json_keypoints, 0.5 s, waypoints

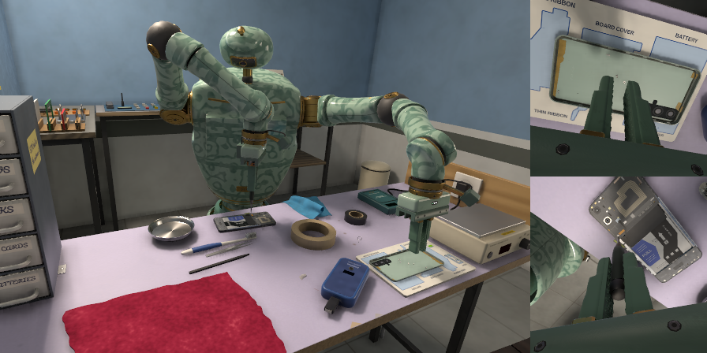R 463 13 95, 1 -2 -100, 97 -25 1, 11. L 703 367 53, 11 3 -99, 40 -92 2, 12. Base. Camera 1282 -34 419, -94 9 -34, 8 100 5
{"right": {"points": [462.2, 14.5, 214.9, 448.2, 16.5, 94.7, 478.3, 8.7, 95.1]}, "left": {"points": [690.2, 364.1, 172.6, 709.9, 352.5, 53.7, 697.1, 382.0, 53.1]}, "base": [0.0, 0.0, 0.000]}

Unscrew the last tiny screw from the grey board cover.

{"right": {"points": [462.9, 14.4, 217.1, 454.2, 15.1, 97.0, 473.6, 10.1, 97.2]}, "left": {"points": [690.2, 363.9, 172.6, 710.0, 352.5, 53.7, 697.1, 381.9, 53.1]}, "base": [0.0, -0.1, 0.000]}
